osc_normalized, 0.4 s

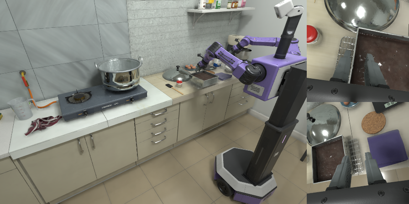R 638 -256 283, 61 20 -76, 1 -97 -24, 30. L 700 81 168, 58 4 -81, 6 -100 0, 30. Base. Camera -527 1243 779, 76 -40 -52, -48 -88 -1

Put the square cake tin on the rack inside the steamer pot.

[0.219, 0.350, -0.331, -0.176, 0.014, 0.043, 0.35, 0.000, 0.000, 0.000, 0.000, 0.000, 0.000, 0.37, 0.000, 0.000, 0.000]
